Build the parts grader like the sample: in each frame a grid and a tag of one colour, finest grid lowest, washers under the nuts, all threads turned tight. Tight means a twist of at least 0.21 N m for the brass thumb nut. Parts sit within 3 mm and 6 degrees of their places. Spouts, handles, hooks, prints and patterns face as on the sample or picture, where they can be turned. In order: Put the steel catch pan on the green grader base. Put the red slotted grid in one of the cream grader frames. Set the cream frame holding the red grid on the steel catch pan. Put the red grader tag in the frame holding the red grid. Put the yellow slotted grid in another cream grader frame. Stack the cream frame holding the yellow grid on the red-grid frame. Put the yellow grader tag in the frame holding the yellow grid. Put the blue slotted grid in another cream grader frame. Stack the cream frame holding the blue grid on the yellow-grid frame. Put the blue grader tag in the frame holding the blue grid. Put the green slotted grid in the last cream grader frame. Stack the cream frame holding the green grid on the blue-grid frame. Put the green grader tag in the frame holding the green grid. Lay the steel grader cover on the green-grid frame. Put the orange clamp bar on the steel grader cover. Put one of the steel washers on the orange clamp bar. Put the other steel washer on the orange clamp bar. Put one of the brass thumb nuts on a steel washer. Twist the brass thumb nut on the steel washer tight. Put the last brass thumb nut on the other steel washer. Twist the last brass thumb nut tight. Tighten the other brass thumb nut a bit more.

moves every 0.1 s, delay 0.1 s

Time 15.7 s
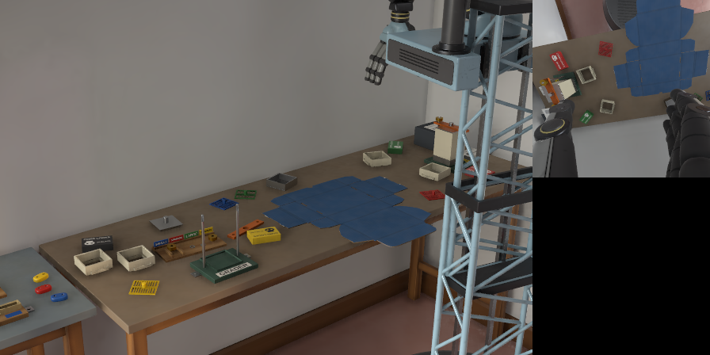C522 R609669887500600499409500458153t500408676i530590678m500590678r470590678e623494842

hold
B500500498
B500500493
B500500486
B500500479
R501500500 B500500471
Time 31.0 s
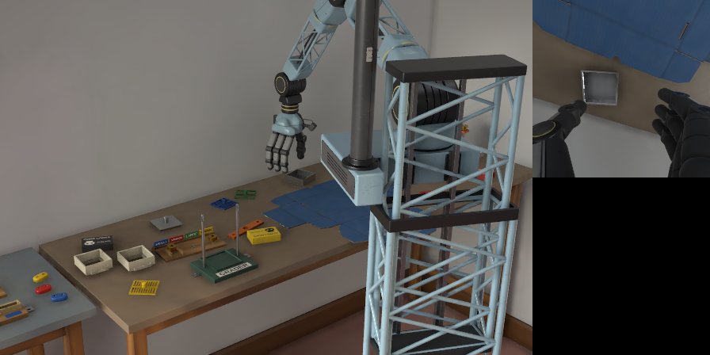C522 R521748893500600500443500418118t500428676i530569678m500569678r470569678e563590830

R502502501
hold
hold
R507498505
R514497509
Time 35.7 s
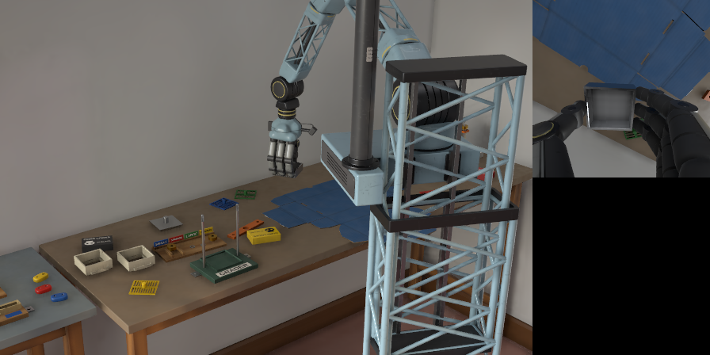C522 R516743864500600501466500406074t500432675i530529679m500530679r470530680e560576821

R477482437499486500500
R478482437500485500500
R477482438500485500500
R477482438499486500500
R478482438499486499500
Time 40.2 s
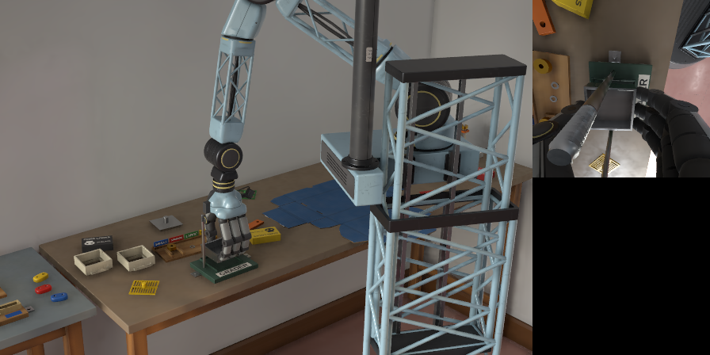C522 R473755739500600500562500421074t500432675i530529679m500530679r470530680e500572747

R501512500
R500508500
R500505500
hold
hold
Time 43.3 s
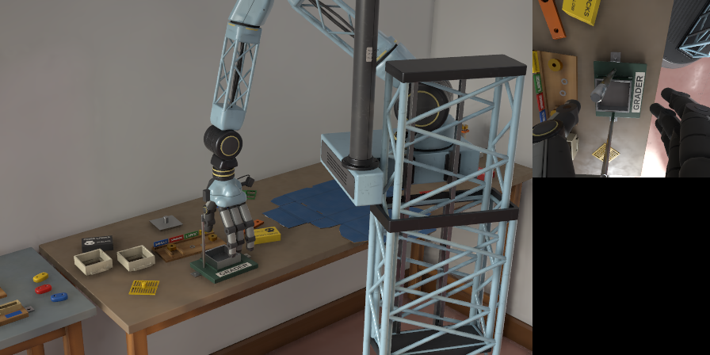C522 R473745739500600500562500421130t500416677i530589678m500569682r470589678e506565750

Rt500494499m500516496r500521485
Ri500509493m500507498r500508493
Rt500498499r500505496
R500498500t500500499m500499500
R500489500t500504500m500495500
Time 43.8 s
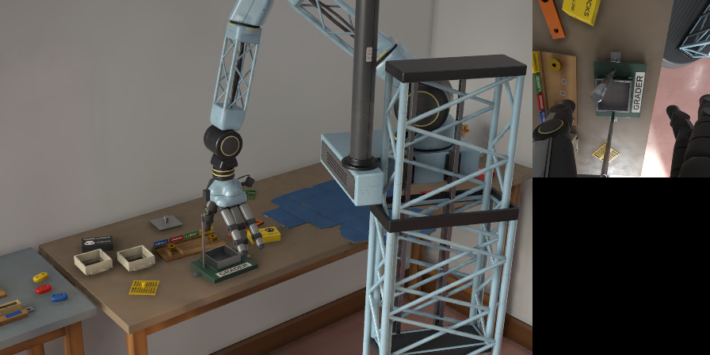C522 R473745739500600500562500421153t500409676i530624657m500590678r470625657e506565750

R501478500t500508500m500492500
R502464502500501500500t500510500m500490500e527475509
R505456504500502499500t500510499m500490499e535469511
R513457512499506499500t500509499m500490499e539468513
R522464522499511500500t500507500m500490500e539471513
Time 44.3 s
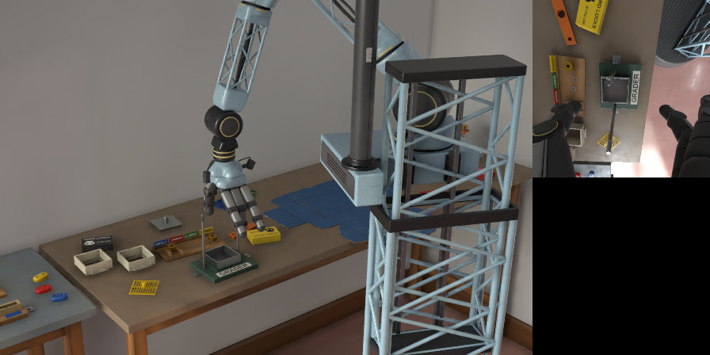C522 R474730740500600500560500420131t500421676i530625657m500576678r470625657e516555753

R534476534500517500500t500506500m500490500e536476514
R542487542500521500500t500507500m500489500e532481516
R547497546500523500500t500507500m500489500e526488517
R548503547500524499500t500508500m500489500e521493518
R549507547500524499500t500508500m500489500e517497520
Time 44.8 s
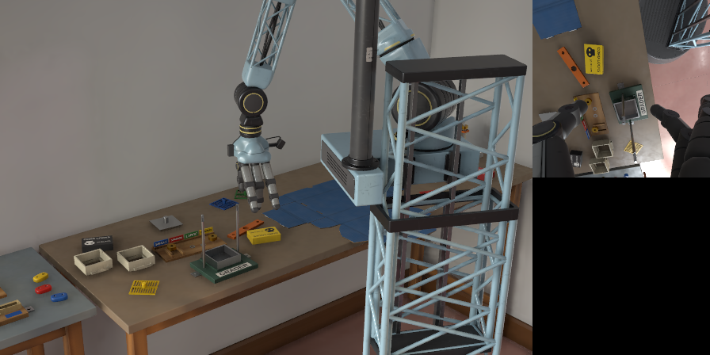C522 R496721762500600500527500404103t500432676i530625657m500558678r470625657e536543762

R549509547500524500500t500509500m500489500e516499522
R550509546500524500500t500509500m500489495e516501524
R550509545500524499500t500509499m500488489e517502525
R550509544500523499500t500509499m500489485
R551509544501523500500t500509500m500490488
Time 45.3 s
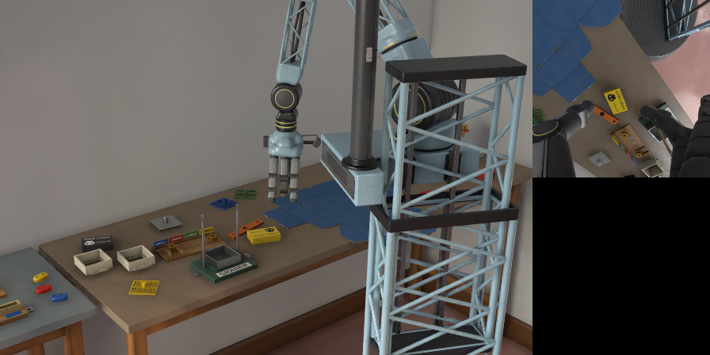C522 R520726785500600499484499401071t500444676i530625657m500538667r470625657e545544776

R552508543501524500500t500509497m500491493
R553508542500524499500t500510492m500490497
R553509541500524499500t500511487m500491499
R554509541500525500500t500511485
R554509540501525500500t500510490m500495500
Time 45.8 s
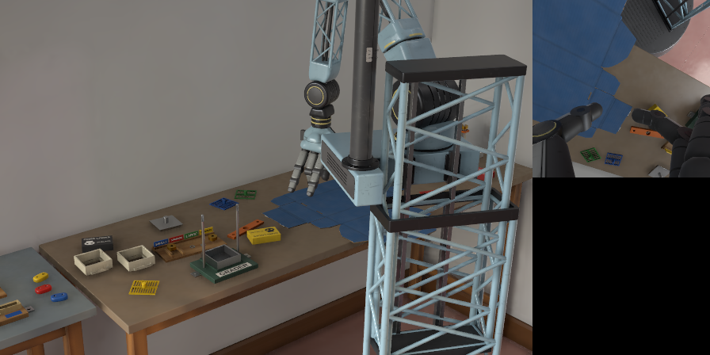C522 R547731806499600499444499417040t500461663i530625657m500525660r470625657e561547793

R554509540501524500500t500509495m500495500
R554509539501524499500t500507499
R555508538500525499500t500506500
R556509537500524499500t500505500
R557509537500524500500t500506500
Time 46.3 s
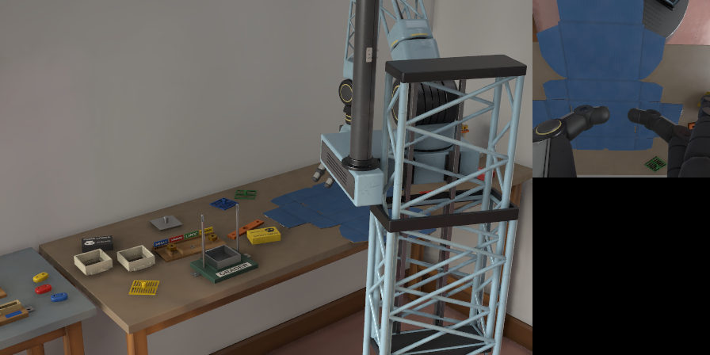C522 R572735824500600499417499445026t500471658i530625657m500520660r470625657e579551805

R557509536501524500500t500505500
R557509535501525500500t500505500
R557509535501525499500t500501499i500499501m500496498r500499501
R557509535500525499500t500501500i500500499m500499500r500500499e537514512
R557508534500524500500i500499500m500499500r500500499e536514510
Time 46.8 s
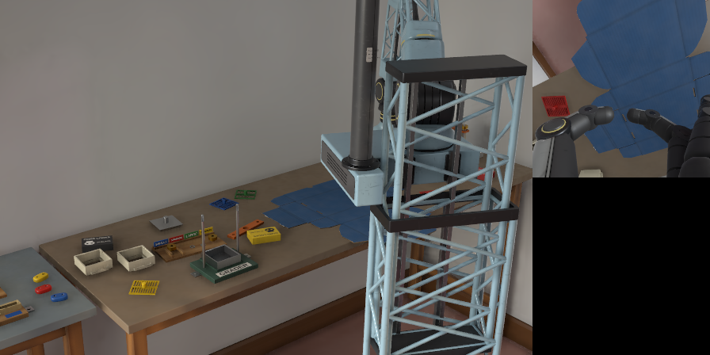C522 R603740845500600500401500490018t500477658i530624658m500518659r470624658e607559815

R558508532501524500500t500501500i500501499m500502501r500501499e537515509
R559509532501525500500e536516508
R558510531500525500500t500501500e533518508
R556512530500523500500t500501500e530521509
R551516527501521499500e527524511
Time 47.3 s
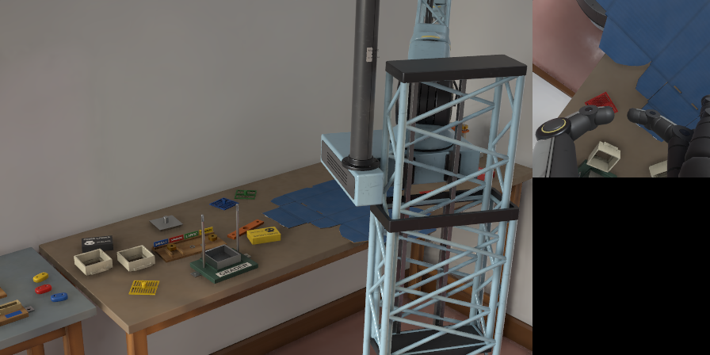C522 R630744859499600499404499529019t500477658i530625656m500519660r470625656e622565819

R539524520501516499500e521527514
R525530513501510499500
R510528506500505500500
R503522502
R500512500
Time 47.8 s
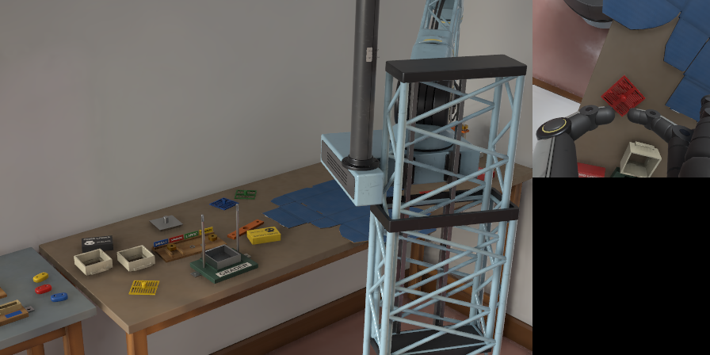C522 R644757867499600499413500549018t500478658i530625656m500519660r470625657e633579826

R499505499501499499500
hold
hold
hold
hold
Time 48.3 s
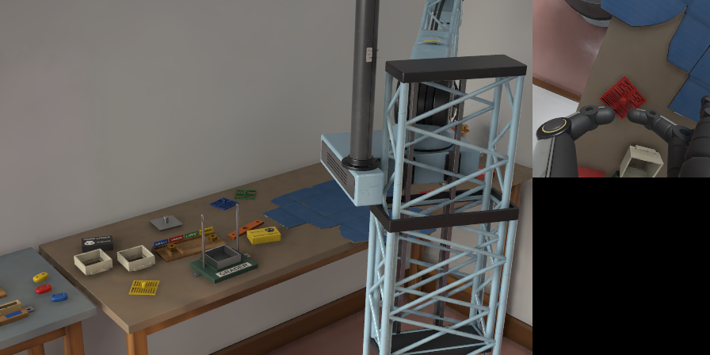C522 R644759867500600500412500548018t500478658i530625656m500519660r470625657e633581827

R496509501
R494518501500499500500
R495521501
R499516500
R500508500
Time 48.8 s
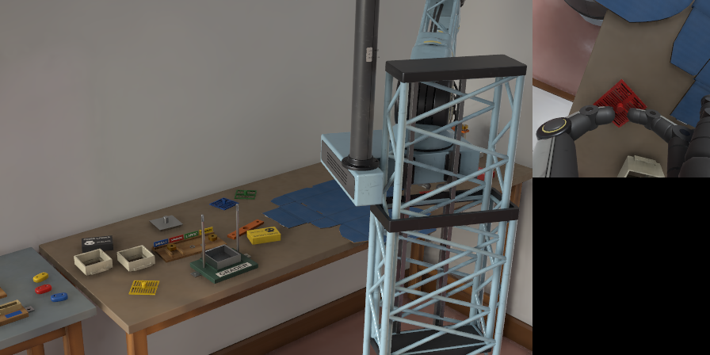C522 R643766868500600500412500547018t500478658i530625656m500519660r470625657e632587830

hold
R500500500
hold
Rt500502500m500498500
Rt500505500m500495500
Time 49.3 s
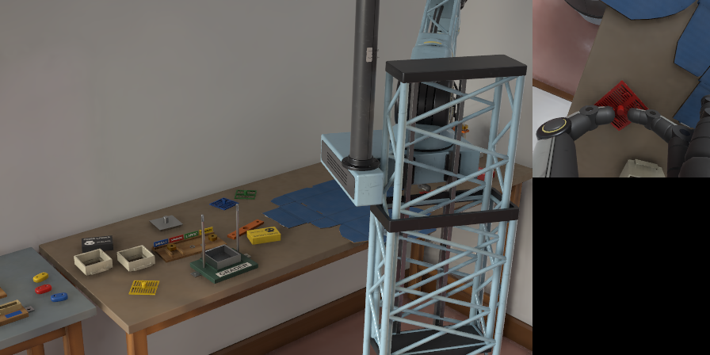C522 R643767867500600500412500547018t500478658i530625656m500519660r470625657e633588831

Rm500495500
Rt500504500m500495500
Rt500504500m500495500
Rm500495500
Rt500504500m500495500
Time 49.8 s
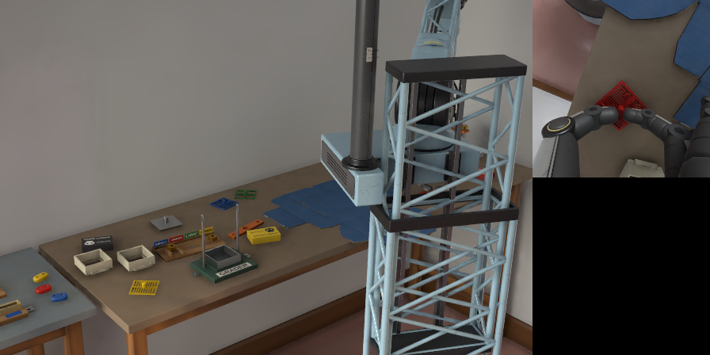C522 R643767867500600500412500547005t500484658i530625656m500512660r470625657e633588831

Rt500500499m500498499
Rt500502498i500496503m500495497r500496503
Rt500504496i500493506m500492494r500493506
Rt500506496i500493506m500491494r500493506
Ri500492506m500490494r500492506
Ri500492506m500490495r500492506
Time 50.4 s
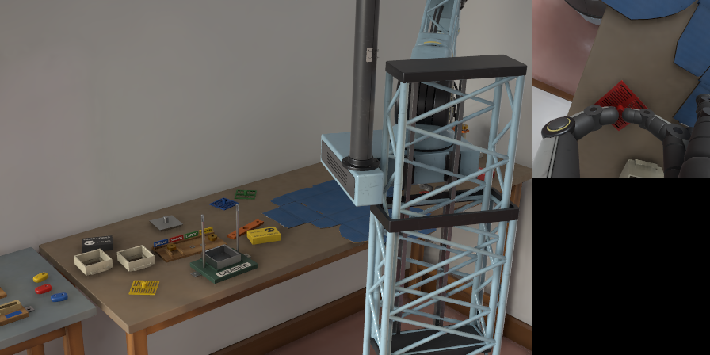C522 R643767867500600500412500547005t500484658i530619661m500511660r470619662e633588831

Ri500492505r500492506
Ri500492505r500492505
Ri500506496r500506496
Ri500506496r500506496
Ri500506496r500506496
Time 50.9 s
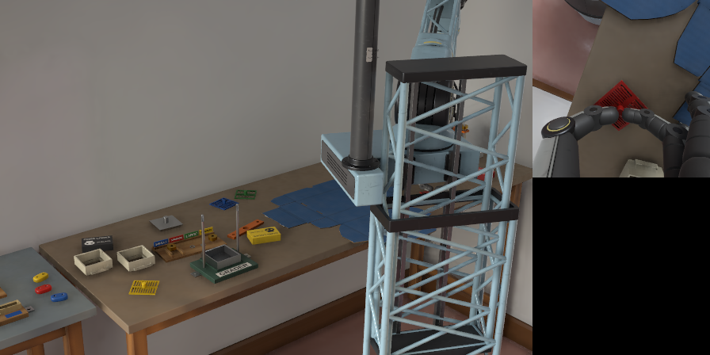C522 R643767867500600500412500547004t500484658i530610668m500511660r470610668e633588831

Ri500506495r500503497
Ri500506495r500504497
Ri500506495r500505496
Ri500504497r500505496
hold
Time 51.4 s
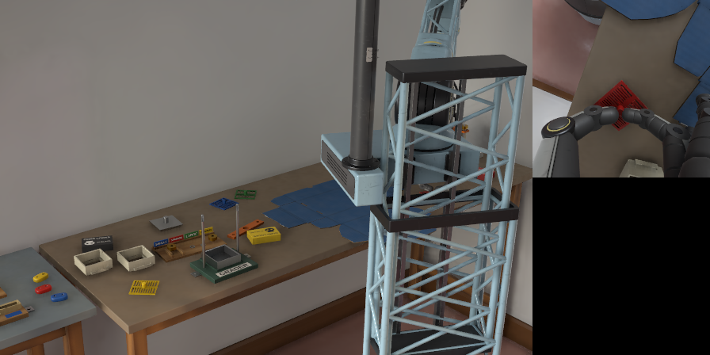C522 R643767867500600500412500547004t500484658i530622659m500511660r470620661e633588831

hold
hold
R500491500
R499480502500499500500
R496468508500496500500
R491463516500491500500
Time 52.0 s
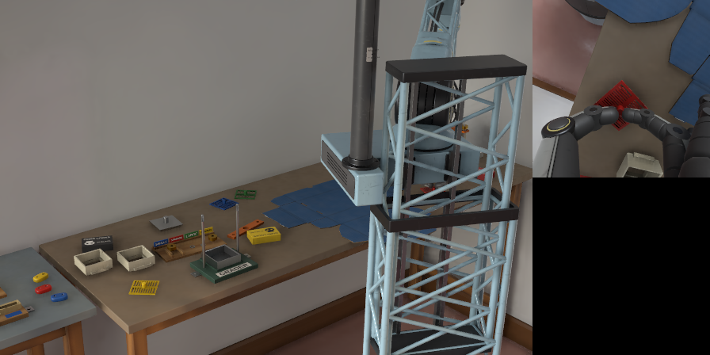C522 R643762868500600500411500546004t500484658i530623658m500511660r470622659e632585829

R484465529500483500500
R479470541500475500500
R475480551500470500500
R472488555499467500500e492514511
R471495556499466500500e492522515
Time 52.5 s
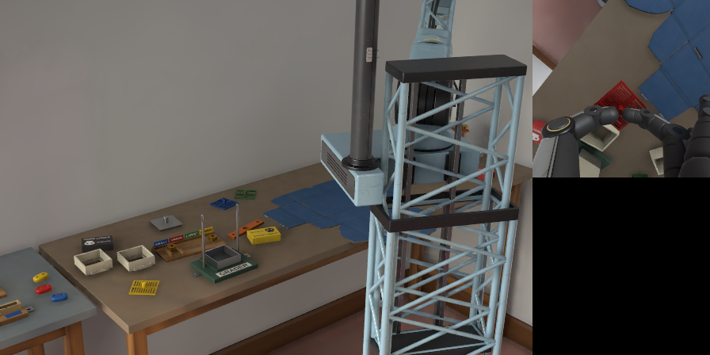C522 R631747889500600500400500503004t500484658i530623658m500511660r470622659e627579828

R471497557500466500500
R471499557501466500500
R471498557501466500500
R470498557501466500500
R471498557501467500500
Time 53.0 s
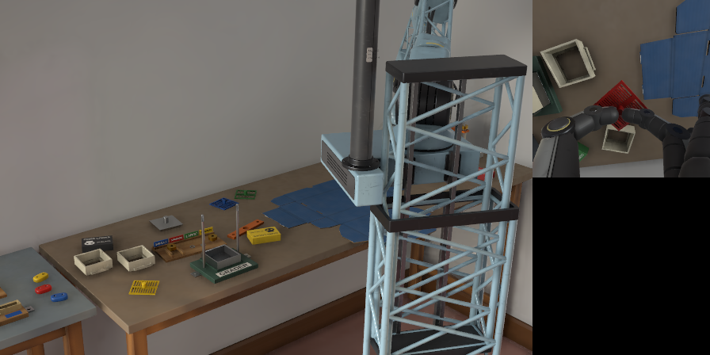C522 R618746916500600499413499450004t500484658i530623658m500511660r470622659e626591834

R472501555501468500500
R475505551501470500500
R480513539501476500500
R486520526502484500500
R493522513502492500500
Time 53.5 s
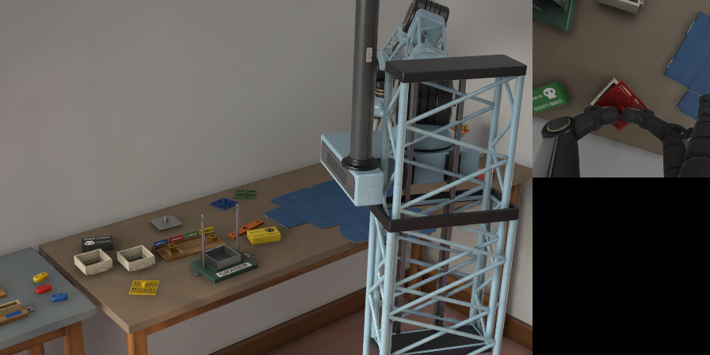C522 R605749940500600498449499414004t500484658i530623658m500511660r470622659e621615843

R497519505
R499511501
R499504500
R499500500
hold
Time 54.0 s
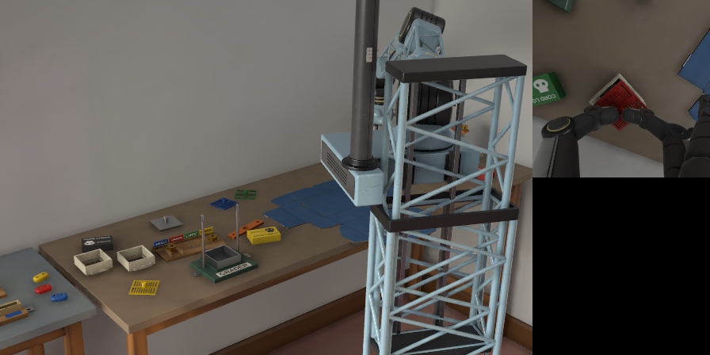C522 R604755942500600500453500412004t500484658i530623658m500511660r470622659e619624845

R500501500
R501505502
R502510504
R501513504
R500512502
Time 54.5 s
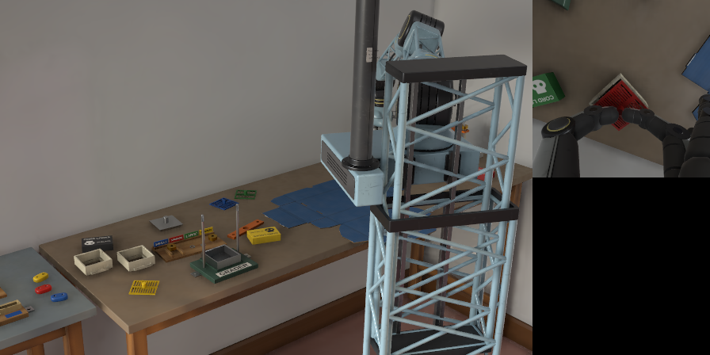C522 R604758944500600500452500412004t500484658i530623658m500511660r470622659e619628846

R500512500
R500513500
R500512500
R500510500
R500505500
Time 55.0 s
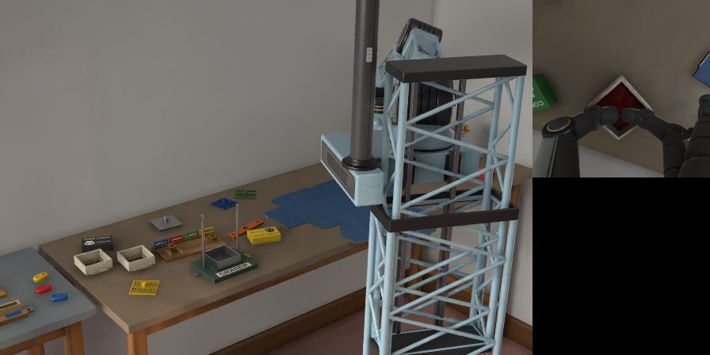C522 R604764944500600500452500412004t500484658i530623658m500511660r470622659e618633847

hold
Ri500503497r500502498
hold
hold
hold
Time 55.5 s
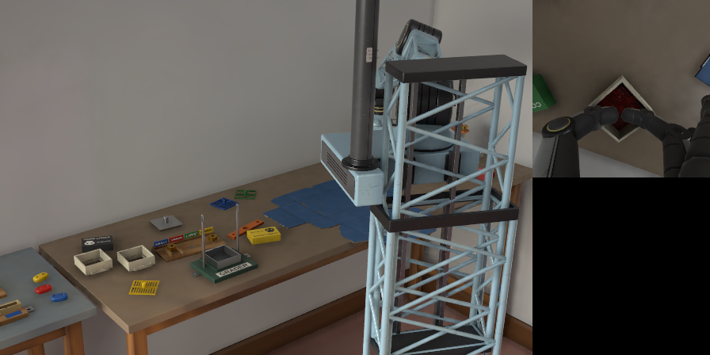C522 R604765944500600500452500412004t500484658i530626656m500511660r470622660e618633847

hold
Rr500502498
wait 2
Rt500503498m500495497r500502498
Rt500500501m500499500r500501499
Rt500499500m500501500
hold
Rt500498500m500502500
Rm500503500
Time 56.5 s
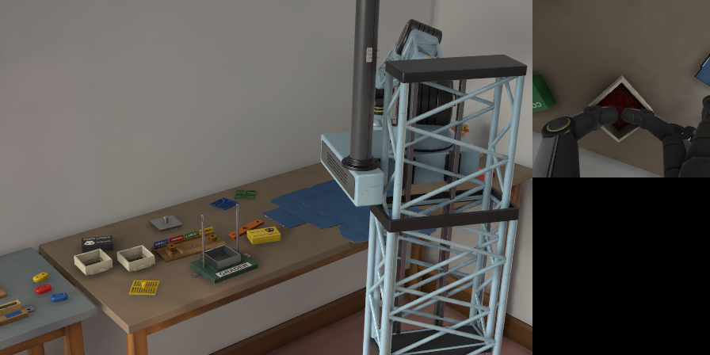C522 R604765944500600500452500412005t500483658i530626655m500511660r470619662e618633847

Rt500494500m500506500
Rt500494500m500507501
R499501500t500494500m500507501
Rt500495500
Rm500505501
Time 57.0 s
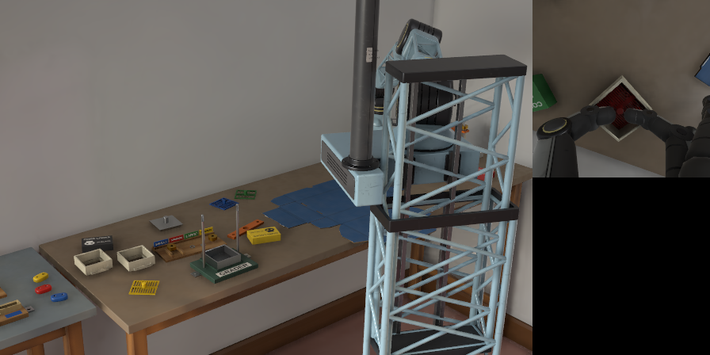C522 R604764944500600500452500412013t500479658i530626655m500515659r470619662e618633847

Rt500496501m500505502
Rt500497501m500504502
Rt500501501i500499502r500506494
Rt500503500i500498502m500499499r500506495
R499499499t500500503m500502502r500505496
R499493499t500487512i500499501m500514510r500505496
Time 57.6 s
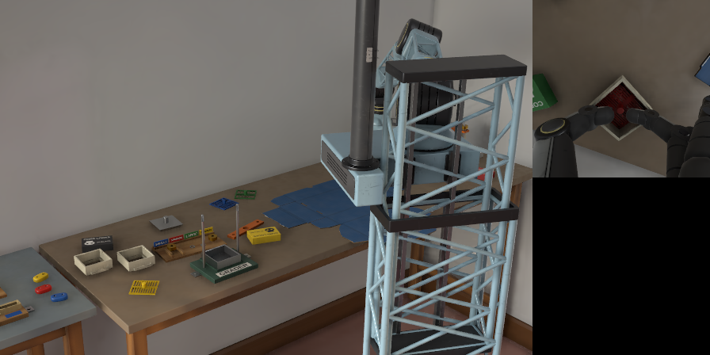C522 R604764944500600500452500412016t500478657i530624658m500517659r470621661e618632847

R499484500500501500500t500471517i500503497m500533517
R500475500500503500500t500465514m500536514
R501472500500508500500i500502498r500502498
R501473500499514500500t500477503i500503497m500526504
R500478500499520500500t500476501m500534504
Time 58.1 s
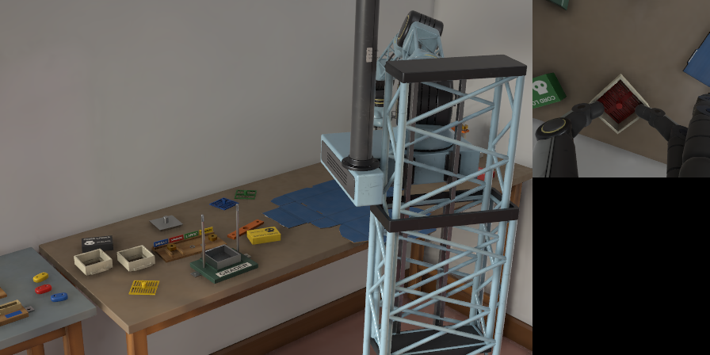C522 R604754944500600501446501416050t500459675i530622659m500531674r470623658e618623845

R499481500500526501500t500473499m500541503
R500485500500529500500t500469498m500547501
R500489500500530500500t500466498m500552499
R499496500499527500500t500462497m500557497
R500501500500523500500t500458497m500562495
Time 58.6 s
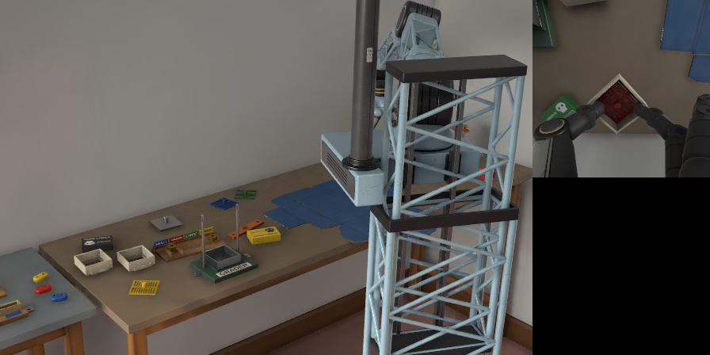C522 R604747944500600500416500446049t500460674i530622659m500532676r470623659e615618845

R500507500500517500500t500455497m500566493
R499513500500511500500t500452496m500570491
R499517500500506500500t500448495m500572489
R501515500t500446494
R501510500t500445494
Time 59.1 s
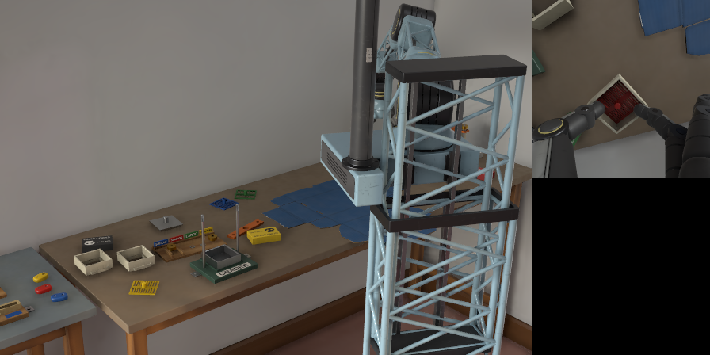C522 R603752944500600500404500472049t500460673i530622659m500531676r470623659e613622846

Rt500444493m500573489
Rt500443493
hold
hold
R500500500
hold
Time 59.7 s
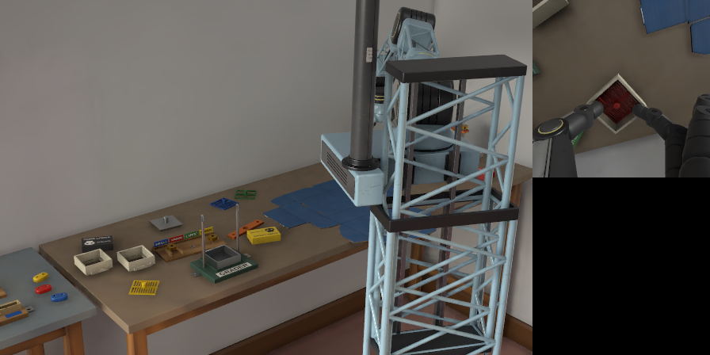C522 R604754944500600500404500471049t500457674i530622659m500529675r470623659e613623846

hold
hold
hold
hold
Rt500454497m500564495
Rt500451495m500568493
Rt500447494m500571492
Rt500444492m500574490
Rt500441491m500578489
Rt500438490m500580487
hold
hold
hold
hold
hold
hold
hold
hold
hold
hold
hold
hold
hold
hold
hold
hold
hold
hold
hold
hold
hold
hold
hold
hold
hold
hold
hold
hold
hold
hold
hold
hold
hold
hold
hold
hold
hold
hold
hold
hold
hold
hold
hold
hold
hold
hold
hold
Rt500449492m500574491
Rt500447492m500576491
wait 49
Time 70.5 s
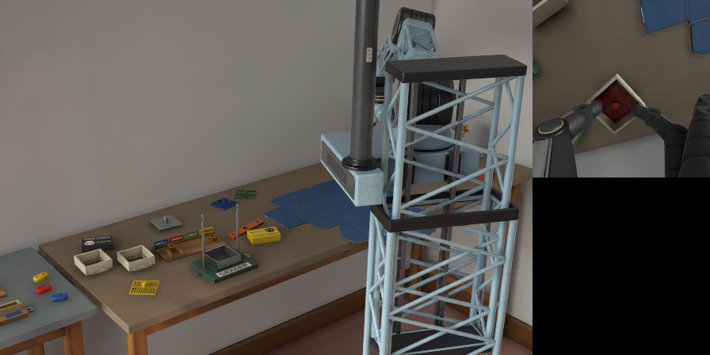C522 R604754944500600500404500471049t500456675i530623658m500528675r470623658e613623846

hold
hold
Rt500450493m500574492
Rt500446491m500577490
Rt500441490m500580489
Rt500440489m500582488
hold
hold
hold
hold
hold
hold
hold
hold
hold
hold
hold
hold
hold
hold
hold
hold
hold
hold
hold
hold
hold
hold
hold
hold
hold
hold
hold
hold
hold
hold
hold
hold
hold
hold
hold
hold
hold
hold
hold
hold
hold
hold
hold
hold
hold
hold
hold
hold
hold
hold
Rt500447492m500576491
Rt500446491m500576490
hold
hold
hold
hold
hold
hold
hold
hold
hold
hold
hold
hold
hold
hold
hold
hold
Ri500502498
hold
hold
hold
hold
hold
hold
hold
hold
hold
hold
hold
hold
hold
hold
hold
hold
hold
hold
hold
hold
hold
hold
hold
hold
hold
hold
hold
hold
hold
hold
hold
hold
hold
hold
Rt500448493m500574492
Rt500445491m500577490
Rt500441489m500581488
Rt500440489m500582488
hold
hold
hold
hold
hold
hold
hold
hold
hold
hold
hold
hold
hold
hold
hold
hold
hold
hold
hold
hold
hold
hold
hold
hold
hold
hold
hold
hold
hold
hold
hold
hold
hold
hold
hold
hold
hold
hold
hold
hold
hold
hold
hold
hold
hold
hold
hold
hold
hold
hold
Rt500448492m500576491
Rt500447492
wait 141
R500508500
R500516500
R500518499
R500512500
R500504500
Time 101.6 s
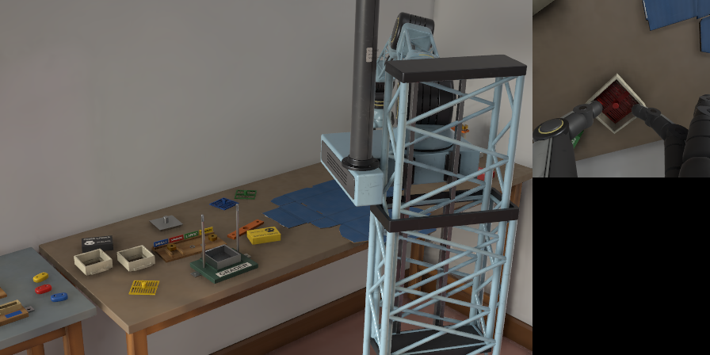C522 R604760944500600500404500471049t500456675i530623658m500528675r470623658e612627847

hold
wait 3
Rt500453495i500501499m500548498r500501498
Rt500476500m500521495
Rt500485500m500512490
Rt500493500i500502498m500510489
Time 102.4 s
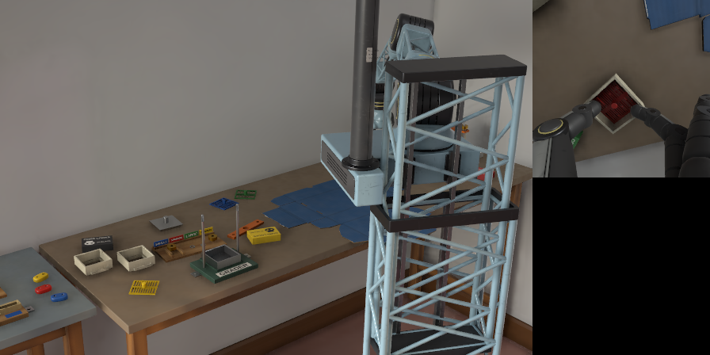C522 R604760944500600500404500471050t500451676i530623659m500524668r470620661e612628847

R500500500t500498500m500506494
Rt500501497m500504498
Rt500505492m500502501
Rt500509487
Rt500504495
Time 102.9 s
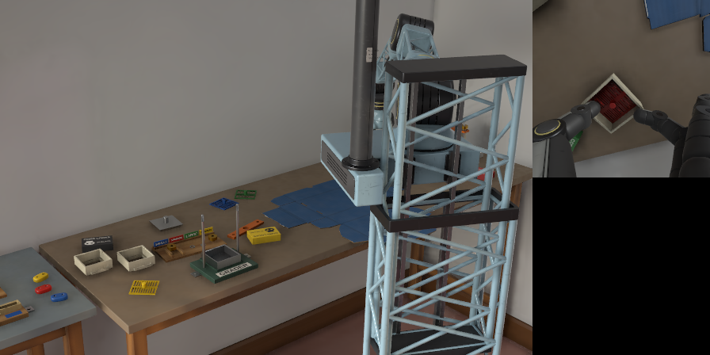C522 R604760944500600500404500471051t500455671i530622660m500529660r470619662e612628847

Rt500497503
Rt500498501
Rt500503494
Rt500508489
Rt500507492
